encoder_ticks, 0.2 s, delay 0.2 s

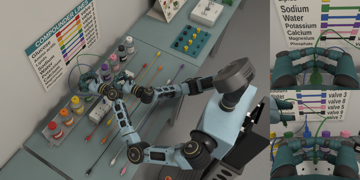R joints 34 3 -51 88 -49 -55 160, 647 8 141, 100 1 -1, 1 -100 -1, 0, tips 19 -5 108, 19 7 108, -19 8 108, -19 -8 109. L joints 52 18 -44 79 -19 -43 148, 762 139 219, 100 1 -4, 1 -100 -2, 0, tips 19 5 108, 19 -7 109, -19 -8 109, -19 9 108. Torso joints 662. Base. Camera 109 665 1281, 29 -48 -83, -85 -53 1
2431,2079,1468,3048,1487,1417,3870,0,19,-5,108,19,7,108,-19,8,108,-19,-8,109,2642,2251,1551,2941,1826,1560,3737,0,19,5,108,19,-7,109,-19,-8,109,-19,9,108,662,0,0,2048

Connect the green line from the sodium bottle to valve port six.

2427,2077,1470,3043,1481,1423,3873,0,19,-3,107,19,3,106,-19,5,106,-19,-4,106,2642,2250,1549,2935,1825,1564,3739,0,19,2,107,19,-3,107,-19,-4,106,-19,5,106,662,0,0,2048
